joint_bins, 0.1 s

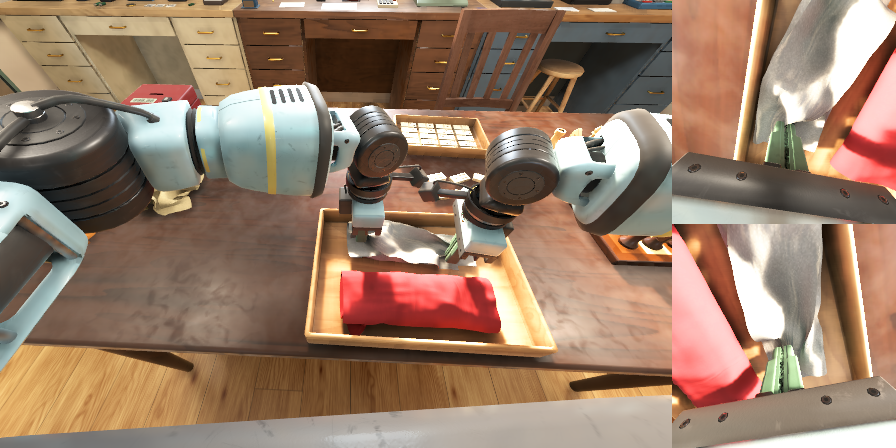R joints 129 54 -103 120 88 -80 -10, 454 -234 21, 0 1 -100, 97 -24 0, 2. L joints 128 0 -101 78 96 -80 -17, 510 -69 22, 0 0 -100, -100 7 0, 2. Torso joints 292. Base. Head -3 52. Camera 224 -4 425, 61 -3 -79, -5 -100 0

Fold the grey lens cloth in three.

130 128 130 128 130 126 127 2 130 129 130 129 129 126 129 4 128 128 128 128 128 128
